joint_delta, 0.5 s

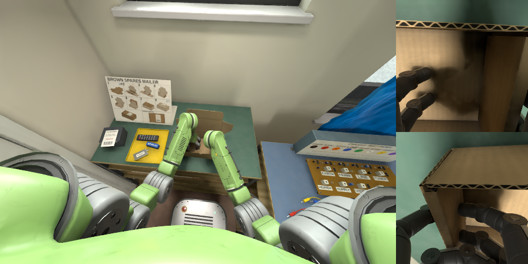R joints -28 -21 46 80 125 110 83, 474 -83 41, 36 -19 -91, 9 98 -17, 4, tips 18 -17 143, 18 2 137, -18 2 136, -18 22 94. L joints -15 -3 33 74 131 131 56, 475 96 18, 1 1 -100, 1 100 1, 74, tips 18 45 147, 18 -45 146, -18 -43 146, -18 45 146. Torso joints 695. Base. Head 6 57. Camera 93 7 769, 54 5 -84, 10 -99 0

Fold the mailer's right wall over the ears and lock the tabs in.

R509512478482523480514529t500490499i500520507m500520508r500498505 L494503495490490498502498t500499500i500501501m500500501r500498500 T498 B500500500 E500500
